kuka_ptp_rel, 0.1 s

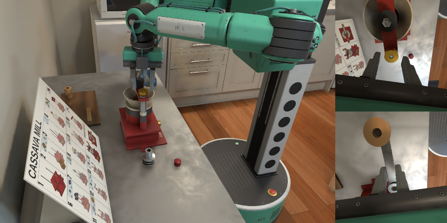R joints 94 17 -99 96 -88 82 -14, 558 4 128, 0 -1 -100, -100 -4 0, 17. L joints 110 45 -107 92 104 -87 -59, 630 272 242, -1 0 -100, -97 25 1, 43. Torso joints 591. Camera 772 1031 655, -24 -80 -55, -97 26 5

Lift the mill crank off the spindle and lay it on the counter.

R: PTP_REL {A1 -1.81, A2 0.15, A3 -1.19, A4 -0.16, A5 -1.91, A6 -1.55, A7 0.08}
R: GRIP(0.0)
L: PTP_REL {A1 -0.41, A2 0.01, A3 -0.04, A4 0.14, A5 -0.31, A6 0.36, A7 0.13}
